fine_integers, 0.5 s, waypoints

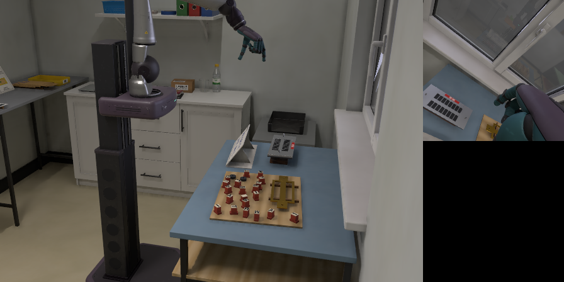R 476 177 461, 0 0 -100, 100 -3 0, 62, tips 15 -7 124, 15 95 126, 6 43 75, -10 40 66, -21 39 59. Base. Camera 750 -1660 750, -22 91 -34, 97 24 1
47560,17671,46088,22566,21855,-58,6170,1504,-738,12414,1508,9514,12597,615,4349,7462,-991,4023,6616,-2099,3915,5941,0,0,0

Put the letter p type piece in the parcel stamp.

49715,11014,39564,28274,13654,14,3715,1524,905,12417,1515,7321,12527,623,4335,7511,-987,4040,6609,-2156,3949,5971,-3,-24,1
